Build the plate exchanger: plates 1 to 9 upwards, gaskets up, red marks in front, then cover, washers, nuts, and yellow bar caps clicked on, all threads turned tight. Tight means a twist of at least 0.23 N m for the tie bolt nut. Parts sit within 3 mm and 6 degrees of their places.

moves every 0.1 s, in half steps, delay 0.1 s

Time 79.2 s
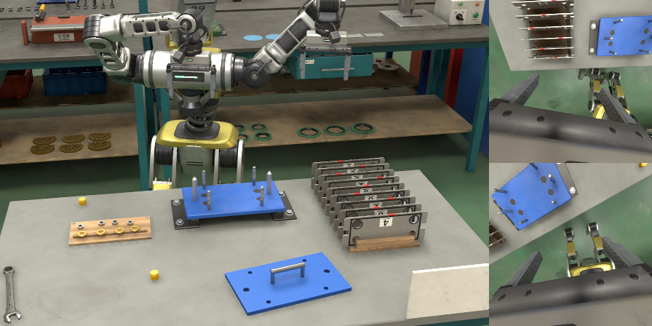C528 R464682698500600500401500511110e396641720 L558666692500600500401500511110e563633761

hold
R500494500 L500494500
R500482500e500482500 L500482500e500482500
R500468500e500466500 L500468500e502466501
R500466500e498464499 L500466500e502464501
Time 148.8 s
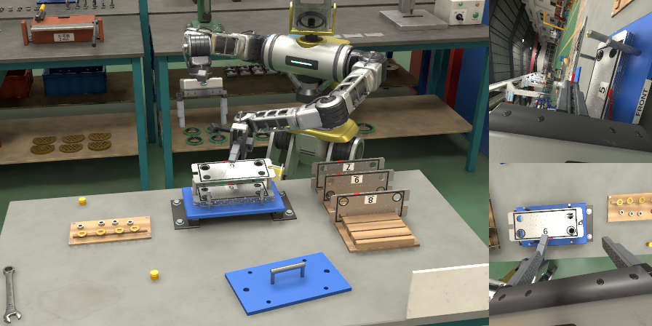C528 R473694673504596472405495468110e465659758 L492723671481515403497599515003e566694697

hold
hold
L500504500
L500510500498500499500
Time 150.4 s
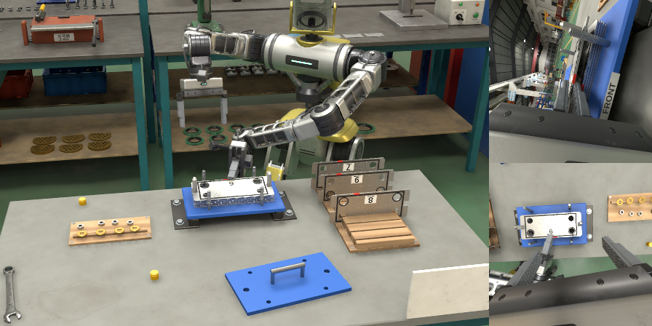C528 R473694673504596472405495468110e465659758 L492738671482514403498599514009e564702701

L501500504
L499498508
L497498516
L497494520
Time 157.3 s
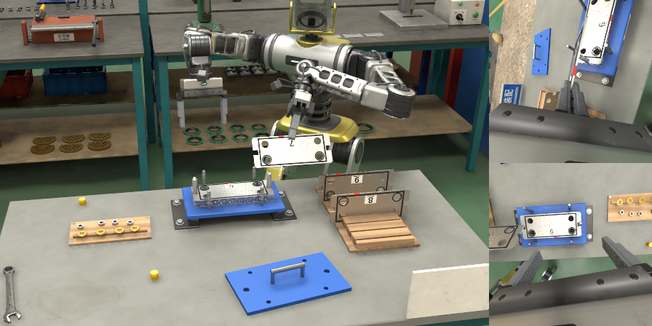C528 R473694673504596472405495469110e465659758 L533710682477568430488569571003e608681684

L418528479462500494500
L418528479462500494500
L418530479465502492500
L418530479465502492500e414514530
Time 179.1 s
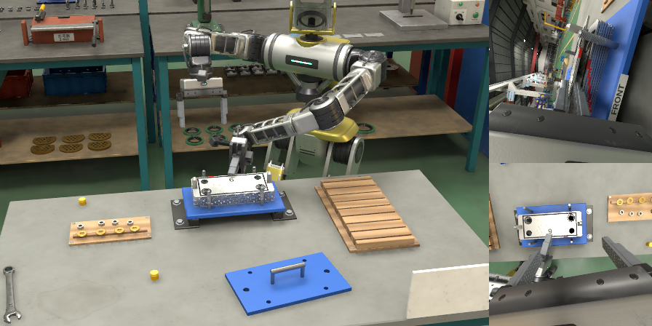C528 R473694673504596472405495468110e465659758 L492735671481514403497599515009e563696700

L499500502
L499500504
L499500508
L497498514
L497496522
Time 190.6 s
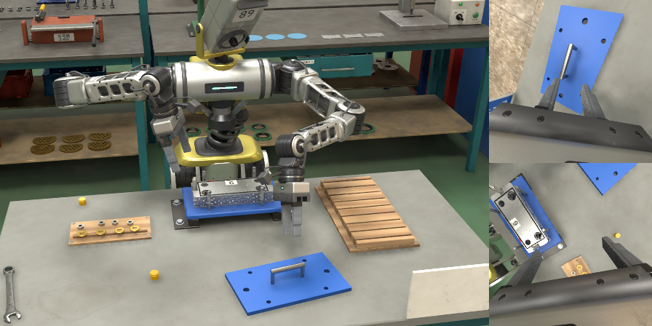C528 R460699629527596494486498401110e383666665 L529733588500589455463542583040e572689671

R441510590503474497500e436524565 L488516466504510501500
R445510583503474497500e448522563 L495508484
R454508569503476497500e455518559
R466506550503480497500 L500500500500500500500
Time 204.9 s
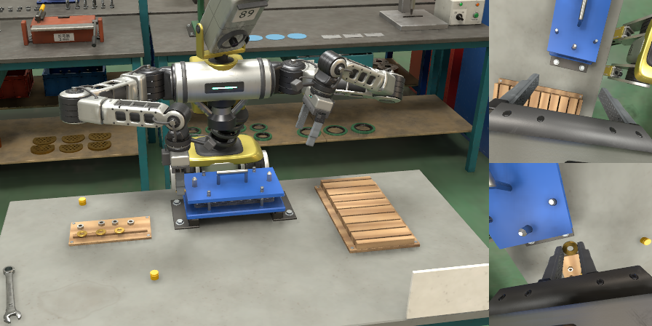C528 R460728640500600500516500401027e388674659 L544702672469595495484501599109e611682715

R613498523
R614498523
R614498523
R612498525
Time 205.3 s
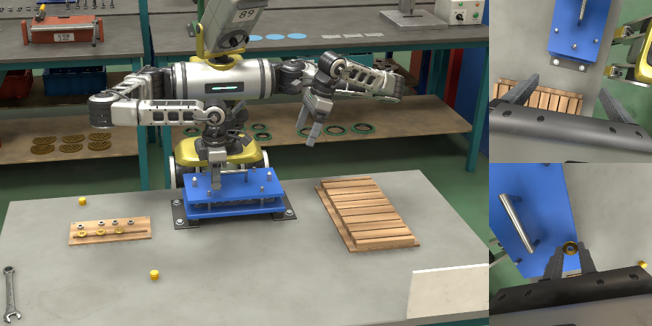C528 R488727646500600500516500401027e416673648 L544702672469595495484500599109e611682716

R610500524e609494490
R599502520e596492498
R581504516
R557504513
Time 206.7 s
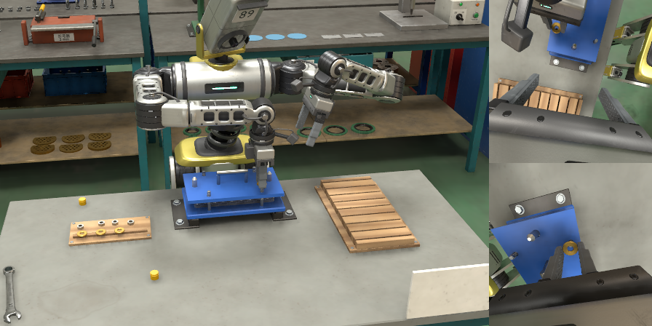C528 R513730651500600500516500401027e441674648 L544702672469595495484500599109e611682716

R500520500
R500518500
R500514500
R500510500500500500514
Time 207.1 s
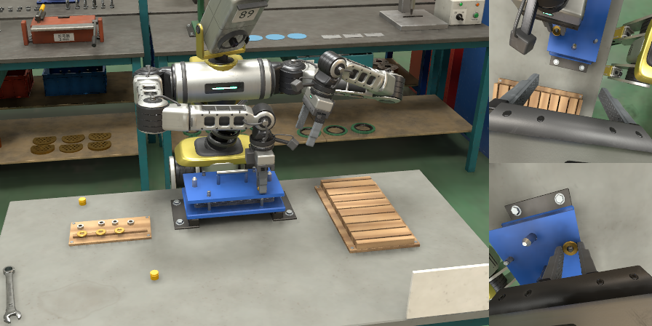C528 R513734651500600500516500401027e441676648 L544702672469595495484500599109e611682716

hold
hold
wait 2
R500494500
R498488499
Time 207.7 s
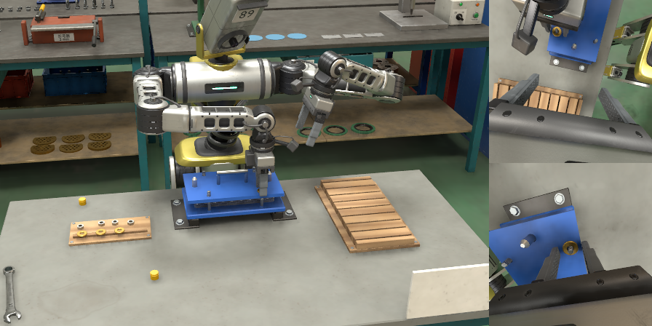C528 R513735651500600500516500401041e441677648 L544702672469595495484500599109e611682716

R486478497
R472472495
R449472487
R425478484
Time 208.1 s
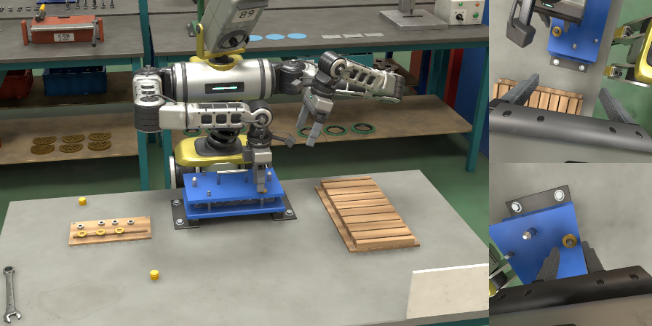C528 R511731651500600500516500401041e438675647 L544702672469595495484500599109e611682716

R406488479e404488502
R394496477
R390500476
R390502476
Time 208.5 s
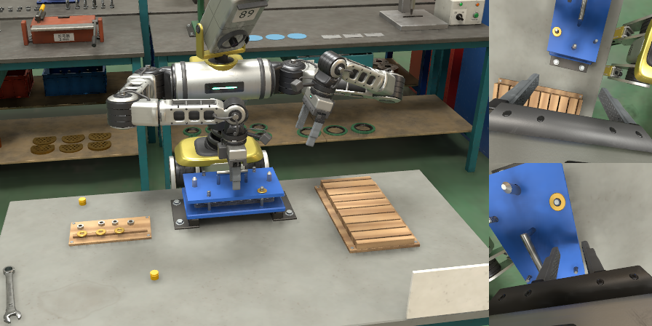C528 R489728646500600500516500401041e414673649 L544702672469595495484500599109e611682716

R390500476
R390500476
R390504476e406504547
R392512477e413508551
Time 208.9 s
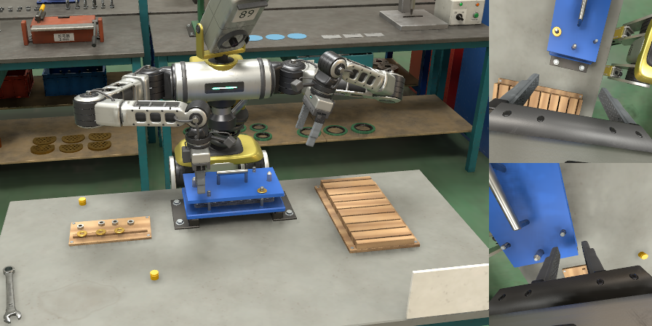C528 R465728641501600500516500401041e392675657 L544702672469595495484500599109e611682716

R396522478e423510554
R398532479
R400542477
R402550478
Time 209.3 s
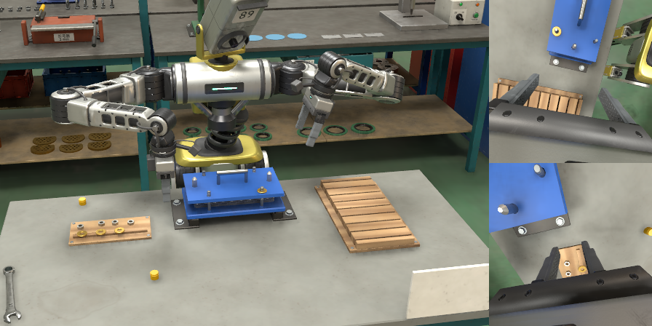C528 R446732637500600500516500401041e380677666 L544702672469595495484500599109e611682715

R404554479
R410554480
R423550483
R439548486
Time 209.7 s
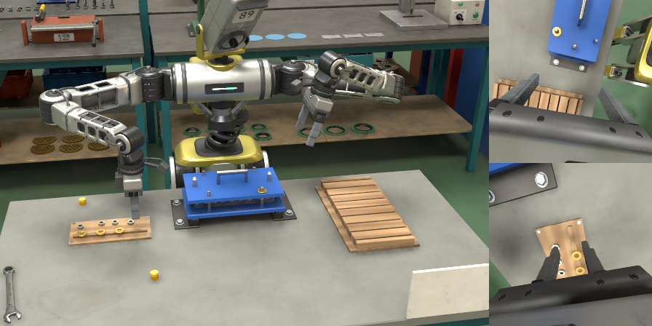C528 R425743632500600500516500401041e369682677 L544702672469595495484500599109e611682715

R463540492
R482534496
R494522498e500500500
R499514497e501496498
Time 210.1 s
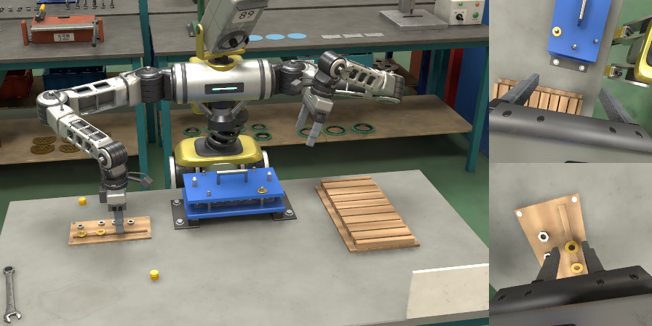C528 R416752630500600500516500401041e367685681 L544702672469595495484500599109e611682715

hold
hold
hold
R499500502500500500460
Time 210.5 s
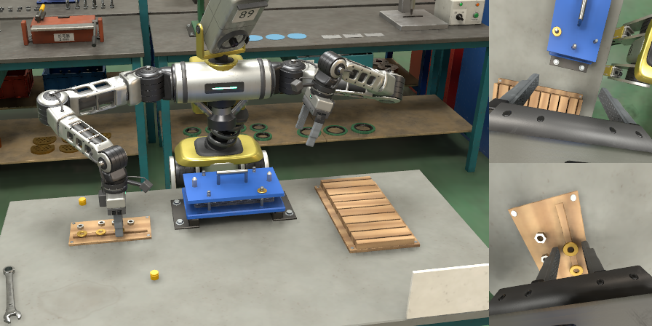C528 R416754630500600500516500401041e367684681 L544702672469595495484500599109e611682716

hold
hold
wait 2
R502494501
R504486501
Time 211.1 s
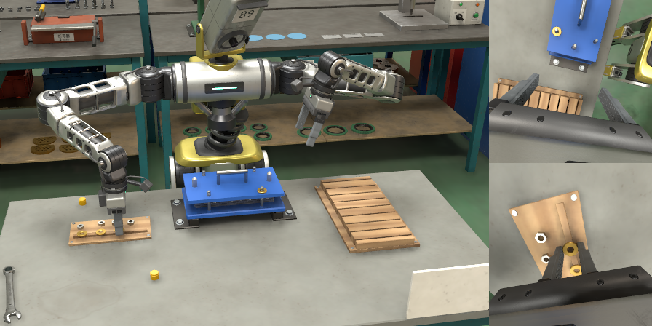C528 R416754630500600500516500401027e367684681 L544702672469595495484500599109e611682716

R514474503
R526464504
R547456511
R568450518
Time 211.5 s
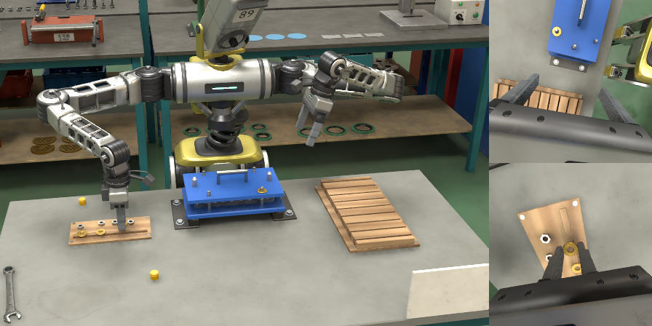C528 R420748631500600500515500401027e368683679 L544702672469595495484500599109e611682716

R583446521
R590446521
R594448523e547474448
R595450525
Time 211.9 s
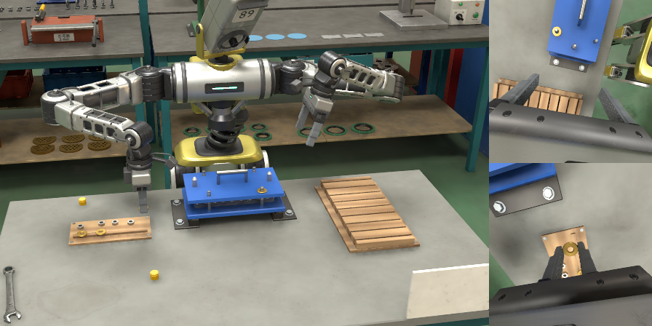C528 R438736635500600500516500401027e376679669 L544702672469595495484500599109e611682715

R597458526
R599468527
R599480525
R597490524
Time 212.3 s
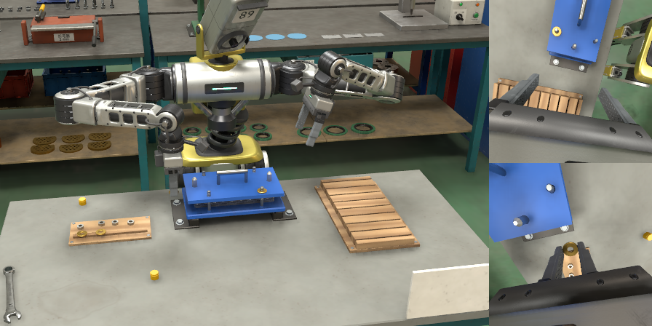C528 R458728641500600500516500401027e391675658 L544702672469595495484500599109e611682715

R586498520
R568504518e559492473
R541506509
R520504504
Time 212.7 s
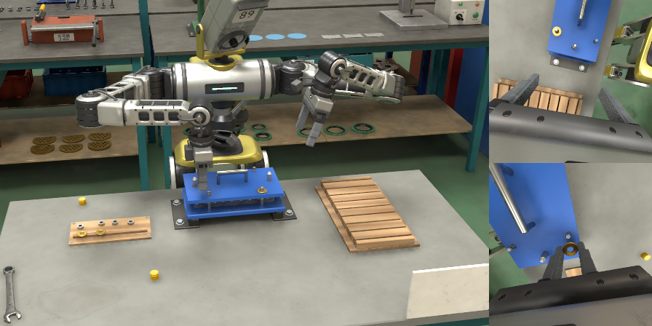C528 R474728645500600500516500401027e402674652 L544702672469595495484500599109e611682715

R508504503
hold
R500500500
hold
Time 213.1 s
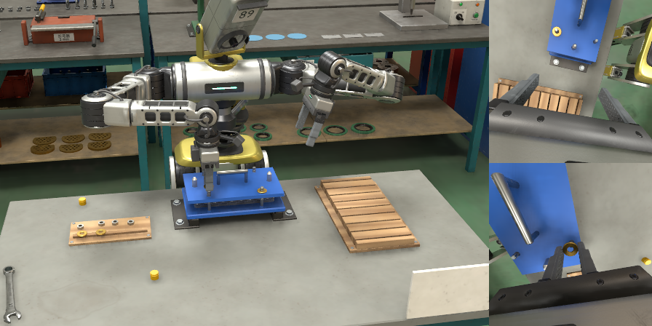C528 R477728646500600500516500401027e405674651 L544702672469595495484500599109e611682716

hold
R499504497
R499510497
R500516500
R500518500
R500520500
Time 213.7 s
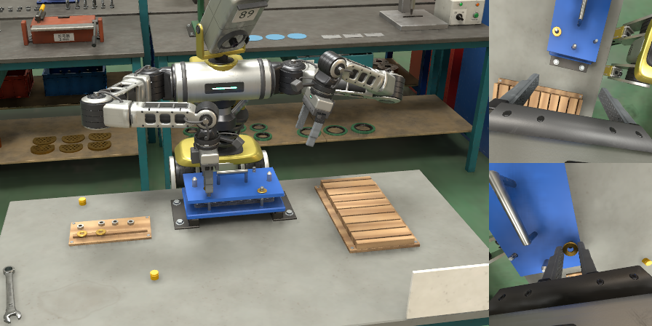C528 R477731645500600500516500401027e405675651 L544702672469595495484500599109e611682716

R500518500
R500514500
R500510500500500500513
hold
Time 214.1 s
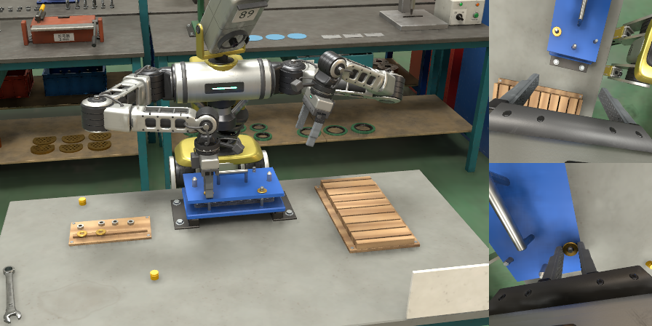C528 R477734645500600500516500401027e405677651 L544702672469595495484500599109e611682716

R500502500
hold
hold
R500494500
R498486499
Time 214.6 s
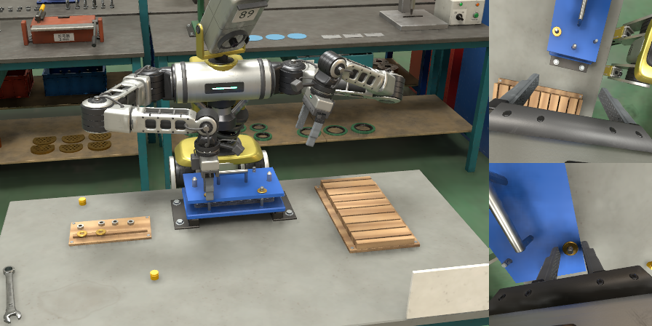C528 R477734645500600500516500401040e405677651 L544702672469595495484500599109e611682716

R488478498
R473474493
R449474487
R428478482
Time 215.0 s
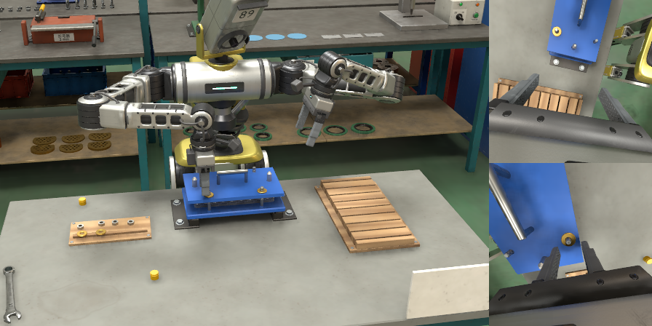C528 R473730644500600500516500401040e402676652 L544702672469595495484500599109e611682716

R410492480
R400506477e420502551
R394518475
R396526476
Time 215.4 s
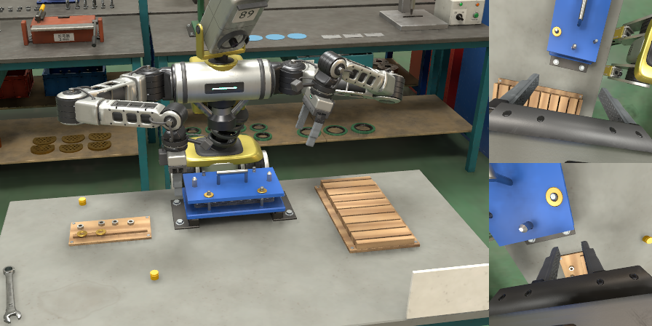C528 R453729640500600500516500401040e386676661 L544702672469595495484500599109e611682716

R398534477
R399540475
R399542475
R398542477
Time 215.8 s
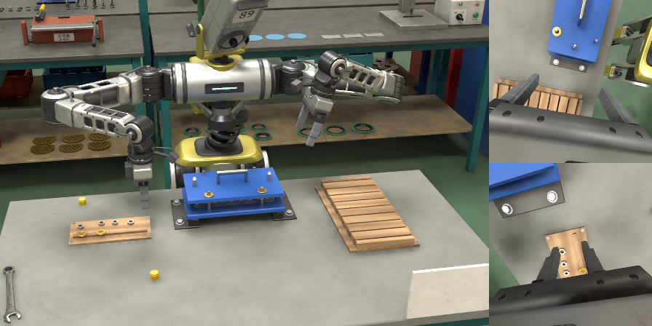C528 R431737635500600500516500401040e373680673 L544702672469595495484500599109e611682715

R403540476
R406540477e475502538
R420540482
R439538486
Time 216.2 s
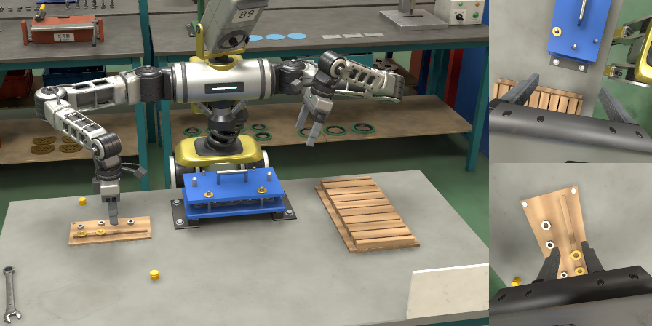C528 R411745630500600500516500401040e365682684 L544702672469595495484501599109e611682716

R463538492
R481532494
R494522498
R500512500
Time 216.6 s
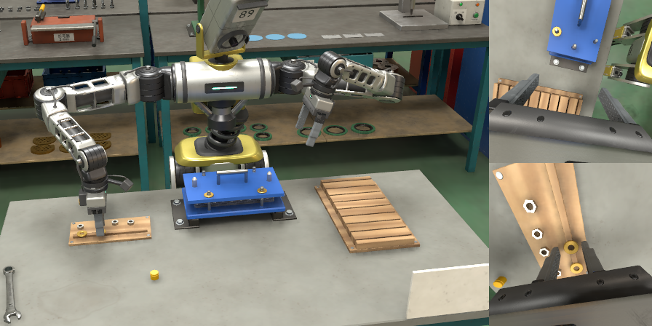C528 R403753628500600500516500401040e364683687 L544702672469595495484500599109e611682716

hold
R500502500
hold
hold
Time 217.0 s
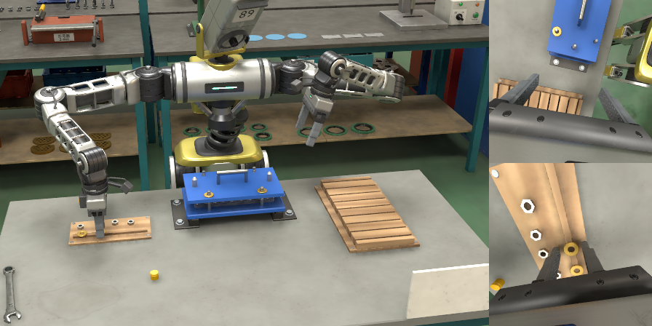C528 R404754628500600500516500401040e364684686 L544702672469595495484500599109e611682716

R500498500500500500460
hold
hold
hold
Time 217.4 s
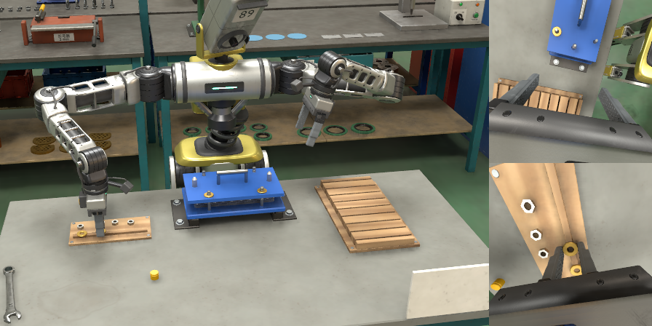C528 R404754628500600500516500401027e364684686 L544702672469595495484500599109e611682716

hold
R500494500
R502488501
R513478506
R525468513
R547460524
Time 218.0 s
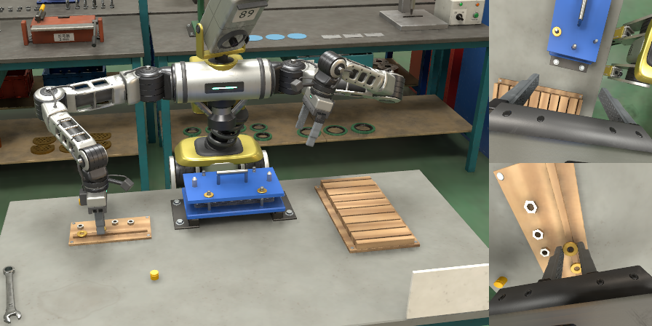C528 R405750629500600500516500401027e364683687 L544702672469595495484500599109e611682716

R565456532
R578456539
R587458544
R590458545e523484461 Le501500498
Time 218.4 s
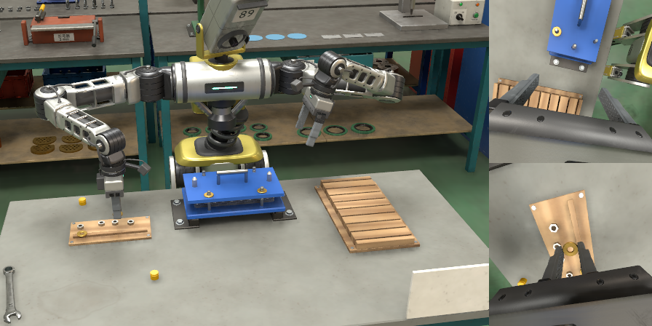C528 R417742635500600500516500401027e365682684 L544702672469595495484500599109e611682716

R590458545
R590458545
R590458547
R590458547
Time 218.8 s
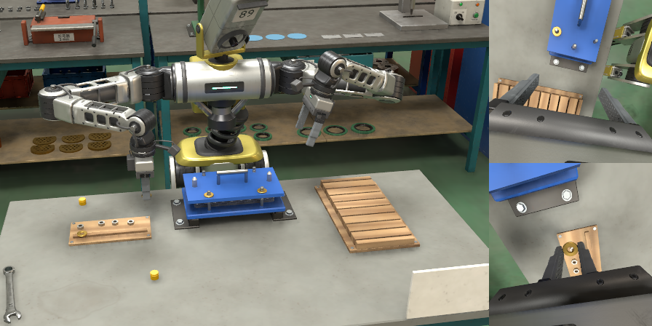C528 R439732646500600500516500401027e374678672 L544702672469595495484500599109e611682716

R590460545e564468441
R592466546e575466441
R592470547
R594478548
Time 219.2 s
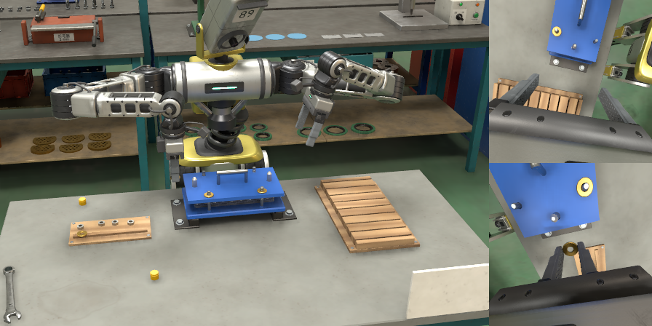C528 R456725654500600500516500401027e384673663 L544702672469595495484500599109e611682715

R596486547
R598492547
R597496549
R597498549e618484476
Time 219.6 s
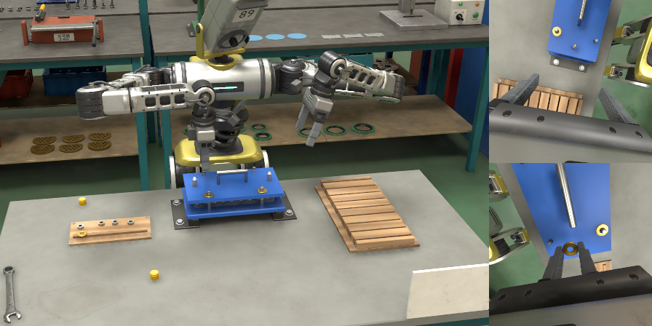C528 R476721665500600500516500401027e405669652 L544702672469595495484500599109e611682715

R597502549e616482486
R594510548
R585518543
R568524535
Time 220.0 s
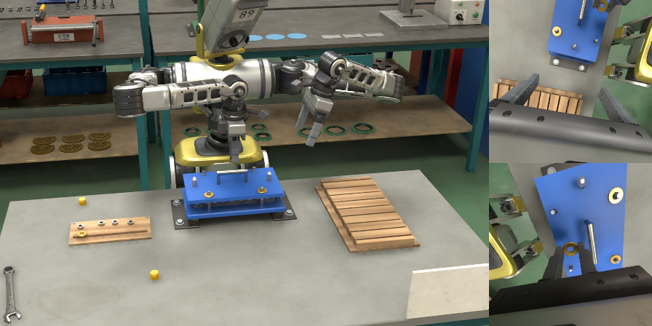C528 R497722675499600500516500401027e430665648 L544702672469595495484500599109e611682715

R552528526
R531524515
R515518507
R504510501
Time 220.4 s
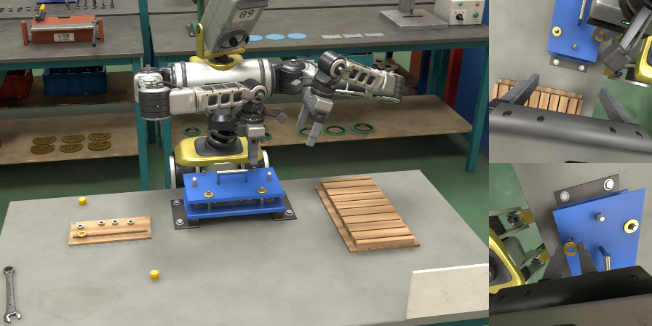C528 R508727681500600500516500401027e444668649 L544702672469595495484500599109e611682715

hold
R500500500
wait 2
R500504500
R499510502
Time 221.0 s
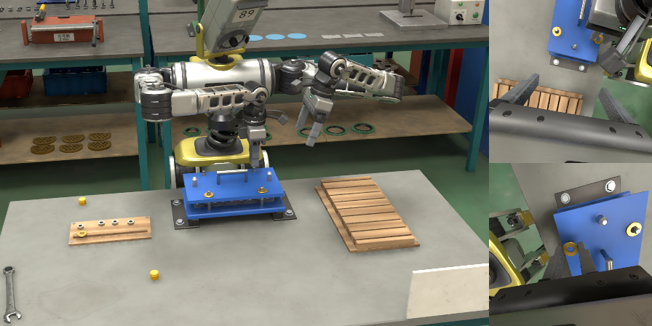C528 R509729682500600500516500401027e444669649 L544702672469595495484500599109e611682716

R499516502
R500518500
R500518500
R500518500
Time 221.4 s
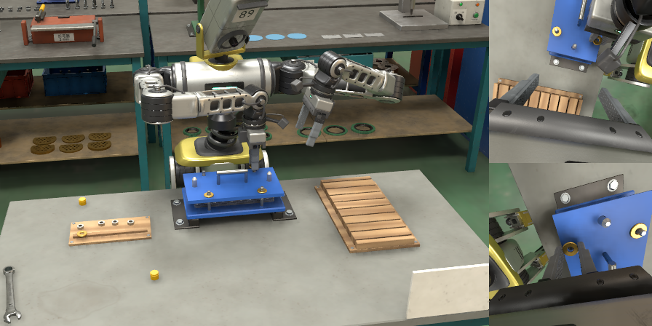C528 R509732682500600500516500401027e445670649 L544702672469595495484500599109e611682716

R499516502
R499510502499500502513
hold
R500502500
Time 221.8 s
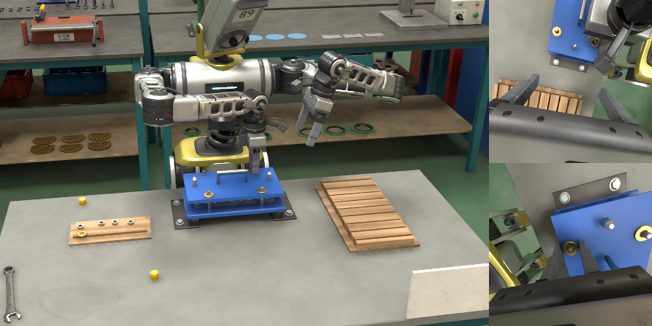C528 R509735682499600500516500401040e445672649 L544702672469595495484500599109e611682716

hold
R500500500
R500494500
R498486499
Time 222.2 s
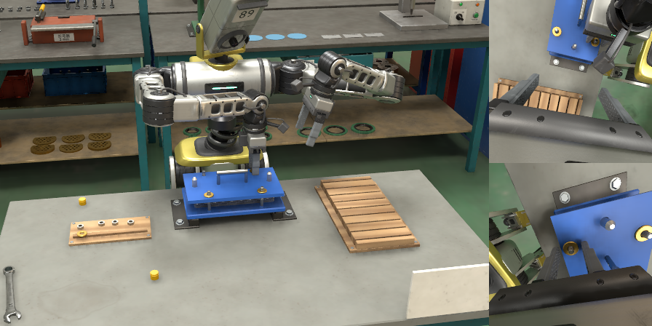C528 R509735682499600500516500401040e445672649 L544702672469595495484500599109e611682716

R493472496
R484458492
R465452484
R446454473e432474496
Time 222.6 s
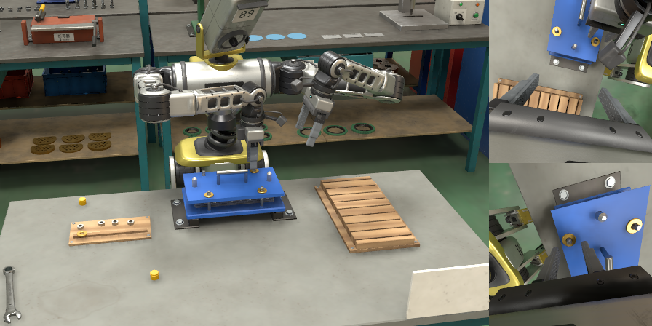C528 R506728681500600500516500401040e443669649 L544702672469595495484500599109e611682716

R425464465e410482497
R412478460e394494501
R403490455e386506508
R402498453e382510518
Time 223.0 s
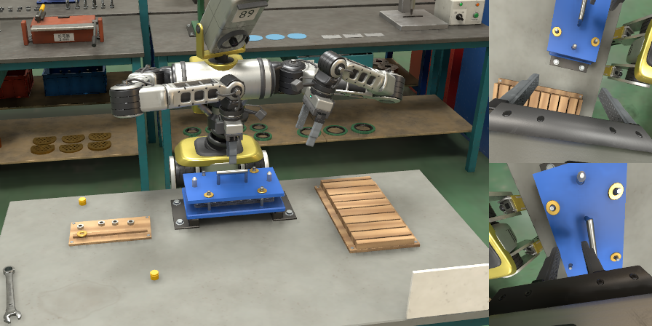C528 R487721671500600500516500401040e419666649 L544702672469595495484500599109e611682716

R400504452
R399506454
R401510454
R402514453
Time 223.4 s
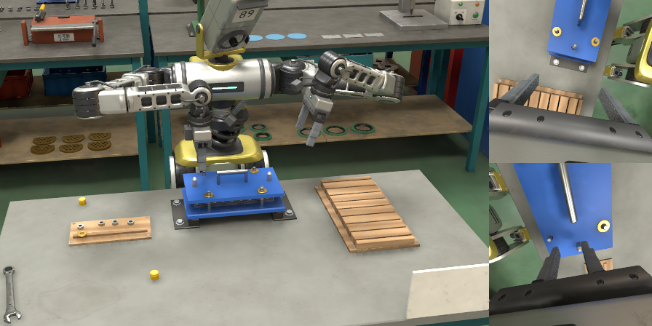C528 R466722661500600500516500401040e394670657 L544702672469595495484500599109e611682716

R402522453
R403528455
R403532455
R405534456e438516566
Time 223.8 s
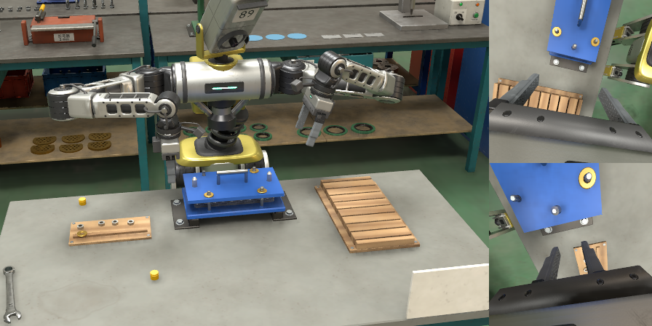C528 R445728652500600500516500401040e376677670 L544702672469595495484500599109e611682716

R406534454
R406534454
R405534456
R405534456
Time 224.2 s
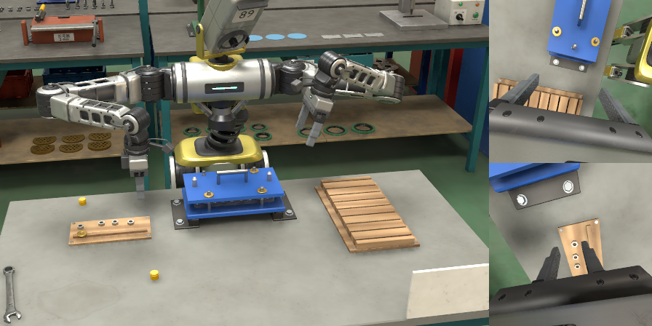C528 R427734643500600500516500401040e368679680 L544702672469595495484500599109e611682716

R405536456500498500500
R405536456
R408536454
R411534458
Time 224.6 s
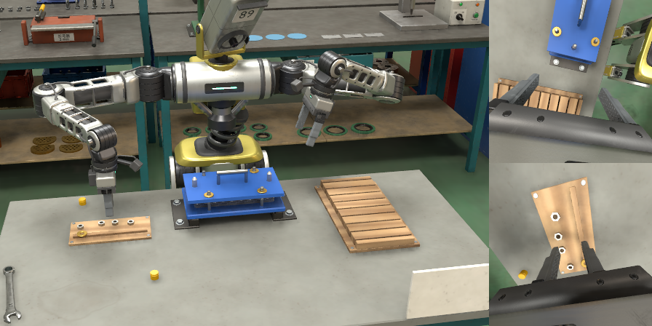C528 R405743632500600500516500401040e362682690 L544702672469595495484500599109e611682715

R425536465
R444536473
R466534482
R484528492
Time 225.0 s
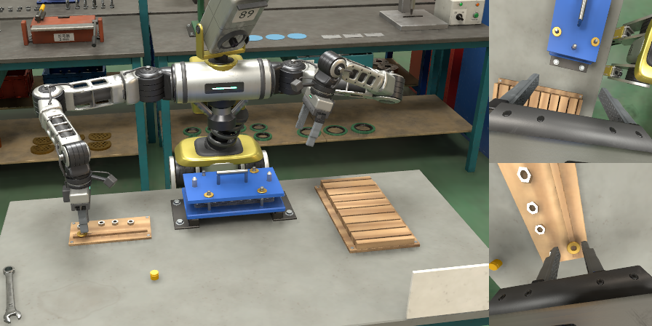C528 R392750626500600500516500401040e362684691 L544702672469595495484500599109e611682715

R494522498
R500514500
hold
hold
